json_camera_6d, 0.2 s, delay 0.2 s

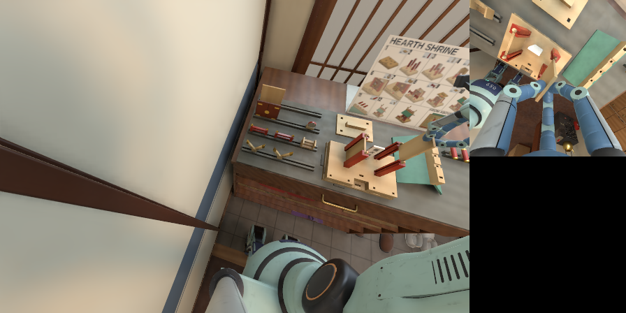R 543 -49 462, -5 41 91, 96 26 -7, 1, tips 0 -12 147, 5 5 145, -6 4 146. Base. Camera 641, 0 -42 -91
{"arm": {"position": [0.543, -0.049, 0.462], "rotation": [0.261, -0.874, 0.409, 0.964, 0.257, -0.066], "gripper": 0.001, "thumb": [0.000, -0.012, 0.147], "index": [0.005, 0.005, 0.145], "middle": [-0.006, 0.004, 0.146]}, "base": [0.000, 0.000, 0.000]}

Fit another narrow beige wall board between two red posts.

{"arm": {"position": [0.543, -0.044, 0.473], "rotation": [0.261, -0.875, 0.409, 0.964, 0.257, -0.066], "gripper": 0.005, "thumb": [0.001, 0.006, 0.137], "index": [-0.012, -0.006, 0.132], "middle": [0.008, -0.010, 0.135]}, "base": [0.000, 0.000, 0.000]}
